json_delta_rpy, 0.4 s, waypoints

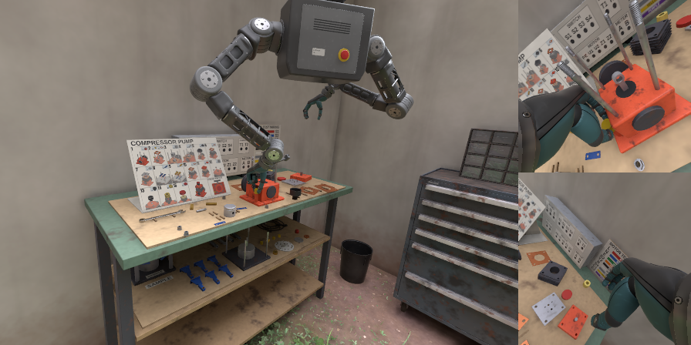R 364 -157 404, -1 0 -100, 65 76 0, 60, tips 15 9 124, 21 84 126, 4 85 125, -12 85 122. L -2 230 79, -1 1 -100, -85 -52 0, 7, tips 15 -32 124, 20 -63 125, 7 -45 62, -10 -43 56. Base. Camera -1058 456 425, 95 -21 -24, -20 -98 6

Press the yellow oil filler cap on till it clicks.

{"right": {"position": {"x": 0.4, "y": -0.2, "z": -0.1}, "thumb": {"thumb_x": 0.1, "thumb_y": -0.3, "thumb_z": 0.0}, "middle": {"middle_x": 0.0, "middle_y": 0.1, "middle_z": 0.0}, "ring": {"ring_x": 0.0, "ring_y": -0.2, "ring_z": 0.0}}, "left": {"position": {"x": 0.8, "y": -1.1, "z": 2.1}, "rotation": {"roll": -0.1, "pitch": -0.1, "yaw": -0.1}, "grip": 0.15, "thumb": {"thumb_x": -0.4, "thumb_y": 5.6, "thumb_z": 0.3}, "index": {"index_x": 0.4, "index_y": -5.1, "index_z": 0.2}, "middle": {"middle_x": 0.0, "middle_y": 1.1, "middle_z": 1.2}, "ring": {"ring_x": 0.0, "ring_y": 1.1, "ring_z": 1.1}}, "base": {"forward": 0.0, "left": -0.1, "turn_left": 0.0}}
